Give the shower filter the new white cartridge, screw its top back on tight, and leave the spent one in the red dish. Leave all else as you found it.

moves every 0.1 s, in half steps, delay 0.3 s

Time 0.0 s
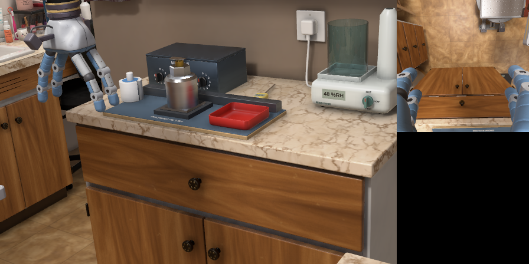C521 R436585524499600500418500557126t518426647i518574647m482574647r482426647e354484548

hold
R501500501500504500500t500504500i500496500m500496500r500504500
R503500505500508500500t500507500i500493500m500493500r500507500
R506500514500516500500t500510500i500490500m500490500r500510500
R508500521500526500500t500510500i500490500m500490500r500510500
R513500530500540500500t500509500i500490500m500490500r500510500
R516500539500552500500t500507500i500489500m500489500r500511500
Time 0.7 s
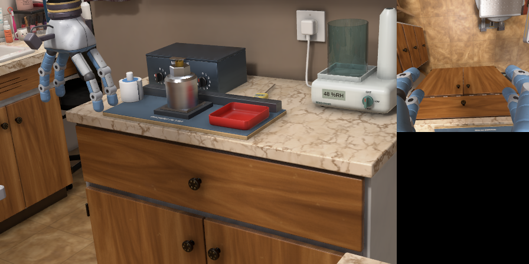C521 R437584525499600500420500560121t518432647i518568647m482568647r482432647e354484548

R521500548500562500500t500505500i500489500m500489500r500511500
R524500554500574500500t500505500i500489500m500489500r500511500
R529500564501586499500t500506500i500489500m500489500r500511500
R531500571501594499500t500507500i500489500m500489500r500511500
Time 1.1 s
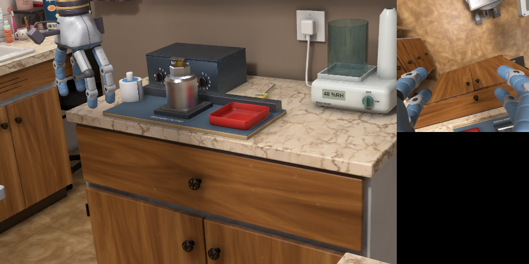C521 R440584532499600499444500583097t518443647i518555647m482555647r482445647e355485548

R532500575503600500500t500508500i500491500m500491500r500509500
R534502576503602500500t500509500i500496500m500496500r500504500
R534500576501602501500t500509500i500497500m500497500r500503500
R533500578501604501500t500500499i500497500m500497500r500503500
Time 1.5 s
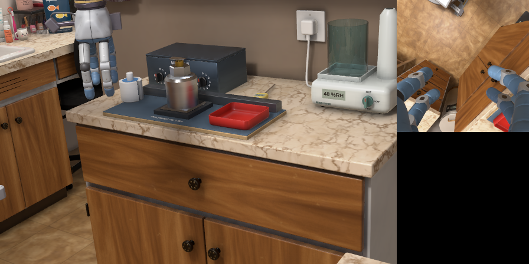C521 R446584546500600499504501600077t518450647i518543647m482543647r482457647e359485549

R533500578501604499500t500510499i500479496m500479496r500521496
R533502578501606499500t500502500i500499500m500499500r500501500
R535502577501608499500t500505500i500497500m500497500r500503500
R535502580501608501500t500499500i500510501m500510501r500490501
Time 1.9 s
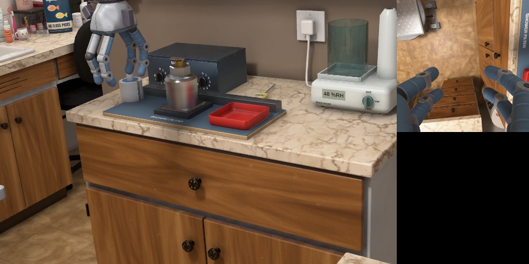C521 R453584562499600500572501569065t518457647i518538647m482538647r482462647e366486552

R535500580501608501500
R535500580501608499500
R534500579501610499500
R534500579501610499500
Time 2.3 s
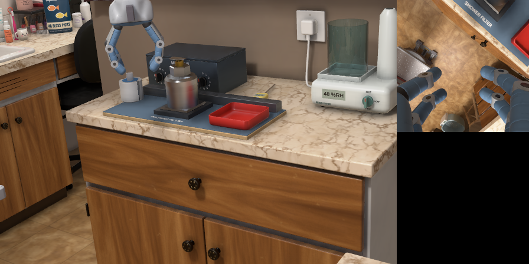C521 R460585579499600500600501498057t518462646i518535647m482535647r482465647e374489558

R535502580501608501500
R534500582501606501500
R534502579500606500500
R531500573500600500500
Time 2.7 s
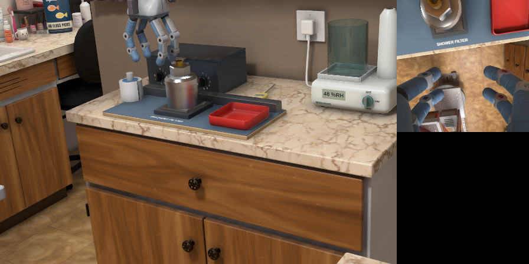C521 R468584597500600500568500427060t518461646i518538646m482538646r482462646e383492564

R529502566501590499500
R526500555501578499500
R521500548500566500500
R516504539500554500500t500501500
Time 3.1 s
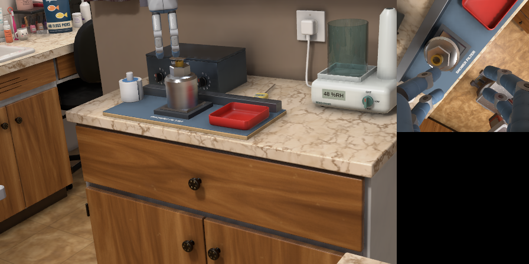C521 R475584613499600500500500400060t518461646i518538646m482538646r482462646e392498573

R513510530501544499500
R508518521501530499500
R506526514500518500500
R505522507500508500500
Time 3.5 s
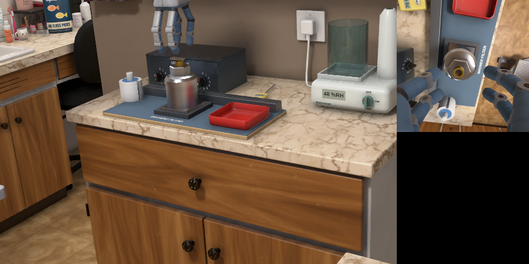C521 R479585623500600500455500411060t518462646i518538646m482538646r482462646e397503579

hold
hold
hold
R498506493501502501500t500502500i500498500m500498500r500502500
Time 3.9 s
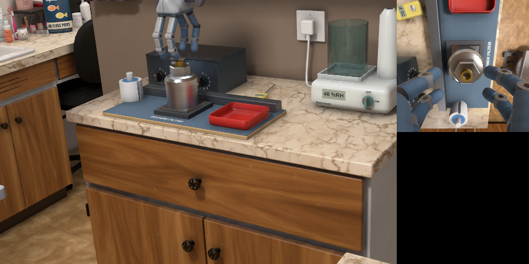C521 R480589625500600500445500417060t518462646i518538646m482538646r482462646e400505582

R497512489501504501500t500501500i500499500m500499500r500501500
R497522489500504500500t500510499i500486498m500486498r500514498
R497530495t500501500i500499500m500499500r500501500
R499534499t500502500i500498500m500498500r500502500
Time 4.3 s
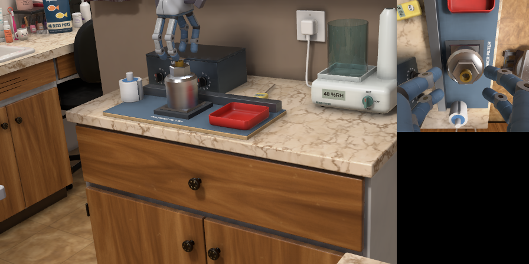C521 R480590624500600500444500417058t518463646i518537646m482537646r482463646e400505581

R500532500
R500526500
R500518500
hold
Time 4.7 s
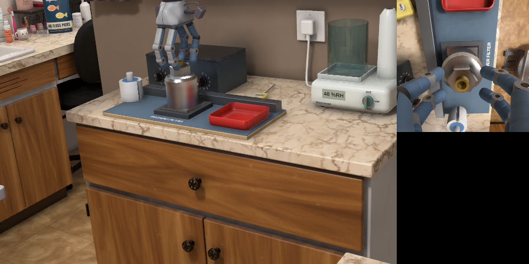C521 R479596623500600500443500418050t518466646i518533646m482533646r482467646e400506581

hold
hold
R500500500t500503500i500497500m500497500r500503500
Rt500506500i500494500m500494500r500506500
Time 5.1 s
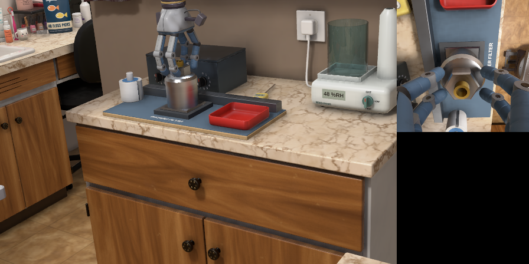C521 R479600623500600500443500418050t518467646i518533646m482533646r482467646e401506582

Rt500509500i500491500m500491500r500509500
Rt500511500i500489500m500489500r500511500
Rt500502500i500499500m500499500r500501500
Rt500509497i500487496m500487496r500513496
Rt500521491i500471487m500471487r500530487
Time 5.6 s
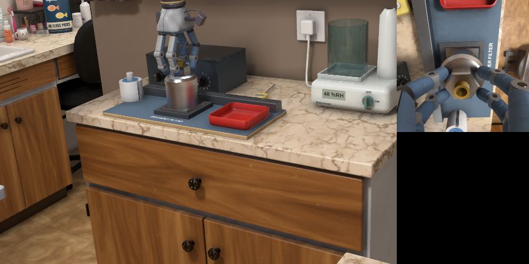C521 R479600623500600500443500418037t518474646i518527646m482527646r482473646e401506582

Rt500525489i500466484m500466484r500535484
R500500500500496500500i500469485m500469485
R500500500500490500500i500469485m500469485r500533484
R500500500500478500500t499523489i500468484m500468484r500534483
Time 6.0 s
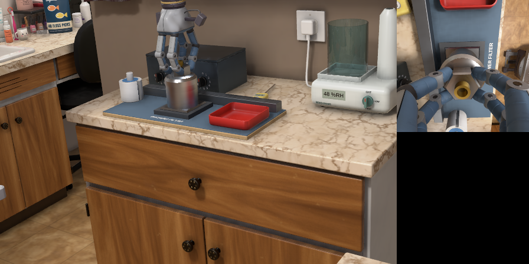C521 R479600624500600500443500418025t519479645i518520645m482520645r482479645e401506582

R500500500500466500500t499526487i500464480m500464480r500538479
R499500499500454500500t499529485i500460476m500461477r500542475
R499500499500442500500t499530485i500458475m500460476r500544474
R499498499500428500500
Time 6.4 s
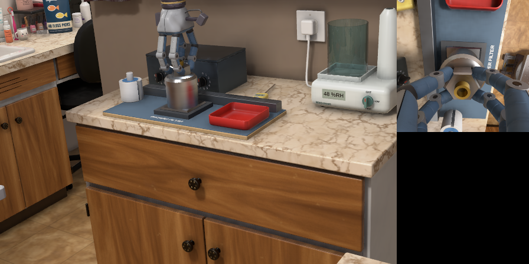C521 R479600624500600500452500412024t519480645i518520645m482519645r482479645e401506582

R499498499500416500500r500543474
R499498499500406500500
R500500500501396499500
R500500500501388499500
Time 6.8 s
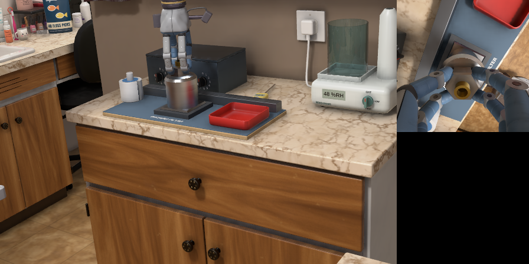C521 R479600624500600500495500400024t519480645i518520645m482519645r482479645e401506582

R499500499499386499500
R499500499499386499500
R499500501500388500500
R500500500500388500500
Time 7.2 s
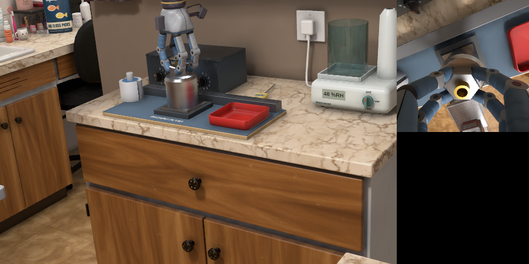C521 R479600623500600500566500425024t519480645i518520645m482519645r482479645e401506581

R500500500500388500500
R499500499500386500500
R499500499500386500500
R499500499500388500500
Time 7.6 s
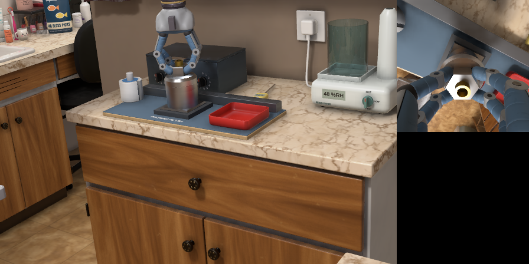C521 R479600624500600500600500498024t519480645i518520645m482519645r482479645e401506582

R500500500500388500500
R500500500499386499500
R499500499499386499500
R499500499500388500500
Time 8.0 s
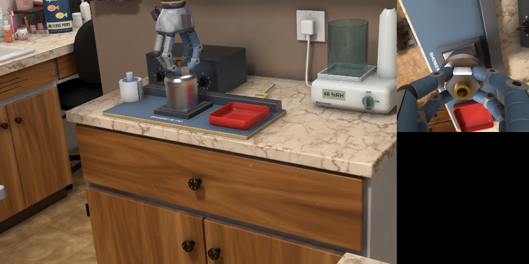C521 R479600624500600500569500573024t519480645i518520645m482519645r482479645e401506581

R500500500500388500500
R500500500500388500500
R500500500500386500500
R499500499499386499500
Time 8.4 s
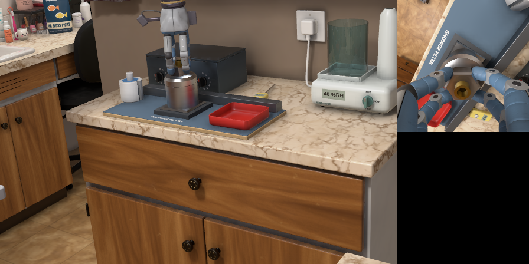C521 R479600624500600500493500600024t519480645i518520645m482519645r482479645e401506581

R500500497499388499500
R501500499500388500500
R500500500500388500500
R500500500500400500500
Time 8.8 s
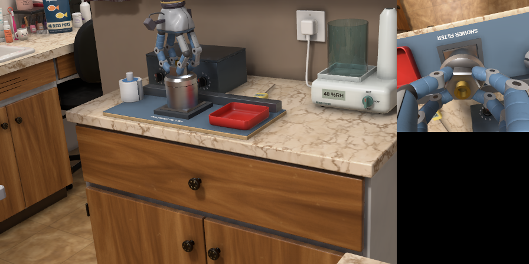C521 R479599624500600500421500562023t519480645i518520645m482519645r482479645e401506581

R500500500500420500500
R501500499500448500500t499529485i501459475m501459475r501543474
hold
R499500499500494500500
